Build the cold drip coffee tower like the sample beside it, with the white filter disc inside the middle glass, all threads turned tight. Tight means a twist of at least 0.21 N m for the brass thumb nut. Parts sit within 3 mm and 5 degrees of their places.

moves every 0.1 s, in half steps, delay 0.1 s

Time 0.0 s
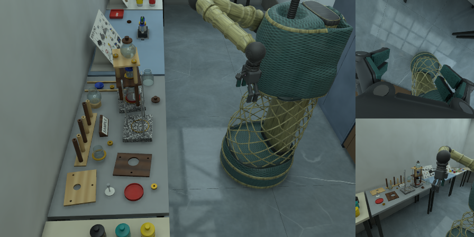C544 R585732534500600500474500597112e529661639

hold
R500496500
R500486500e500486500
R500472500e500472500
R502460501e500462500
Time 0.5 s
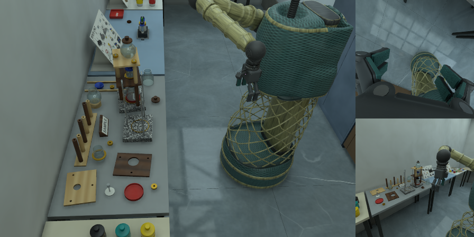C544 R585729534500600500474500597112e529658639

R502452501e502456501
R500452500e502456501
R500458500e500460500
R500460500e500460500
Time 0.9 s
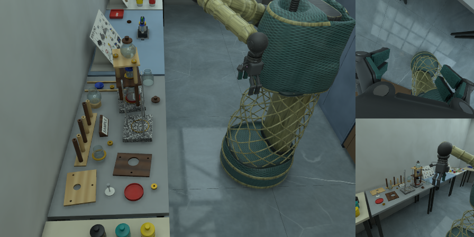C544 R585719534500600500474500597112e530649640

R500460500e500460500
R502460501e500460500
R502460501e500460500
R500460500e500460500
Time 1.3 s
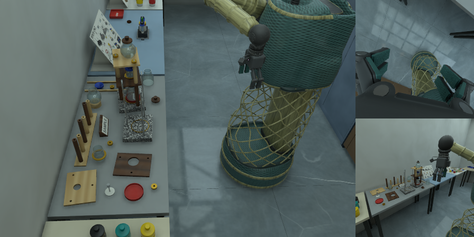C544 R585710534500600500474500597112e530640640

R500462500e500462500
R500464500e500464500
R500464500e501464498
R500462500e501462498
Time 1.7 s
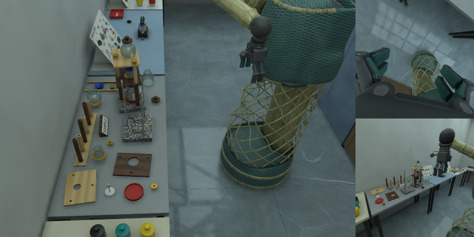C544 R585702534500600500474500597112e530632640

R500466500e499462497
R502474501e499466497
R502486501e499480497
hold
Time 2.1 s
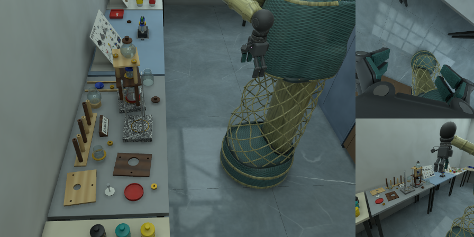C544 R585696534499600500474500597112e529625639

R499500497
hold
R500498500
hold
B500500503
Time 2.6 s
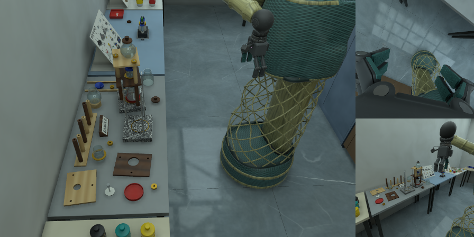C544 R585696534500600500474500597112e529626639

B500500510
B500500520
B500500529
R503500497 B500500537
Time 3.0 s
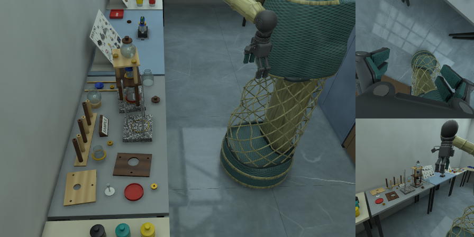C544 R593696529500600500468500595112e530626632

B500500545
B500500553
B500500561
R503500499 B500500567
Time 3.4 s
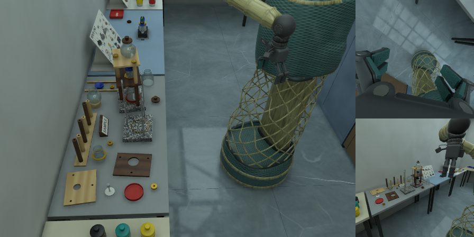C544 R613696518500600500452500588112e533626610

B500500571
B500500575
B500500578
B500500580
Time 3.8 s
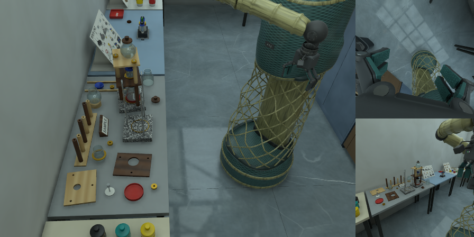C544 R638696510500600500436500577112e543626581

B500500582
B500500582
B500500580
B500500577
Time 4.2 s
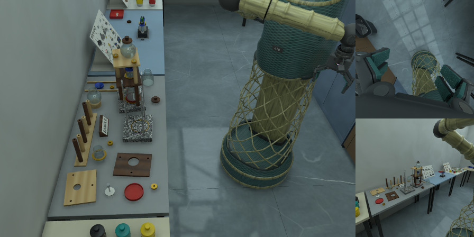C544 R672696507499600500419500559112e562625553

B500500574
B500500571
B500500565
B500500559
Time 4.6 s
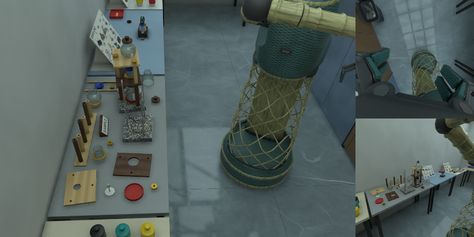C544 R700696511499600500408500540112e583625532

B500500552
B500500544
B500500536
R498500499 B500500527
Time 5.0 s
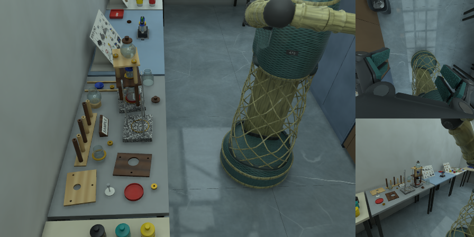C544 R719696517499600500403500526112e599625522

B500500518
R496498501 B500500508
B503500502
B509500500
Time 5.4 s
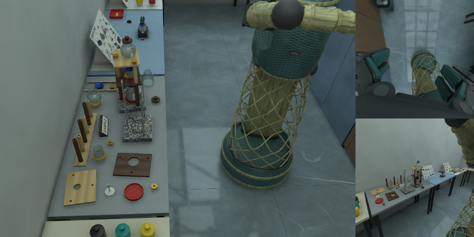C544 R721696518500600499403500524112e603625519

B517500499
B525500499
B533500500
B541500500
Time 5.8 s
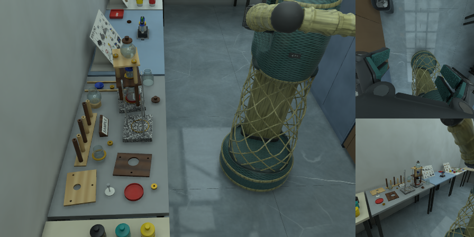C544 R719696508500600499403500524112e600625509

B547500499
B552500499
R501502498 B557500500
B562500500
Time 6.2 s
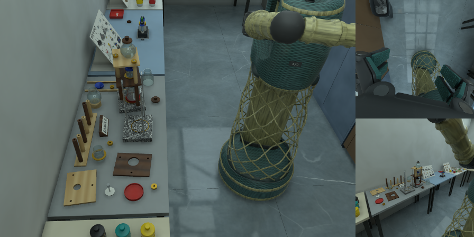C544 R714696486500600499403500524112e595625488

B564500500
B566500500
B567500500
B566500500
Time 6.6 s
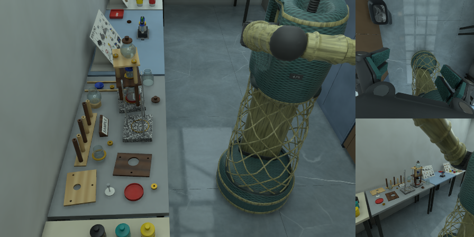C544 R707696459500600500403500524112e588626460

B565500500
B562500499
B558500499
B553500500
